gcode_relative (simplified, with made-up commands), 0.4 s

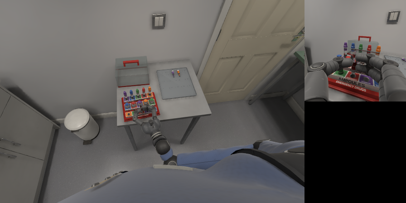R 557 -9 935, 95 33 0, 33 -95 1, 5, tips 0 -18 159, 15 9 160, -15 12 161. Base. Head -8 57. Camera 122 -16 1678, 53 -7 -84, -14 -99 0

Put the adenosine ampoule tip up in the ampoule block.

G91 G1 X0.3 Y0.5 Z-6.3 A-0.1 B1.9 C0.5 S0.0
